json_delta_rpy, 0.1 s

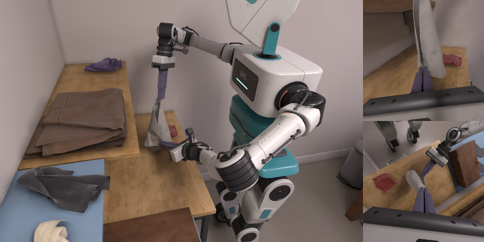R 443 -128 1114, 13 24 -96, 53 80 27, 2. L 447 -70 894, 50 -78 -38, -84 -54 0, 2. Base. Camera 546 756 1575, -18 -81 -55, -98 20 3

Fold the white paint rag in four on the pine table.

{"right": {"grip": 0.00}, "left": {"grip": 0.03}}
